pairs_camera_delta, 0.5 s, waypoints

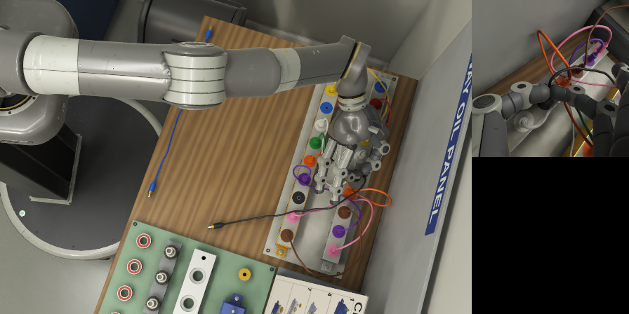R 285 41 1366, 20 87 46, -88 36 -31, 0, tips 0 -13 158, 30 95 177, 0 8 161, -30 95 176. Base. Camera 1408, 0 -23 -97

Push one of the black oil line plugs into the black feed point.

position x=-5 y=-5 z=+5 rotation rx=+1.5 ry=-2.1 rz=+2.0 grip=+1 thumb thumb_x=+0 thumb_y=+10 thumb_z=-6 index index_x=+0 index_y=+0 index_z=+0 middle middle_x=+0 middle_y=-16 middle_z=-10 ring ring_x=+0 ring_y=+0 ring_z=+0 | base forward=+0 left=+0 turn_left=+0.0
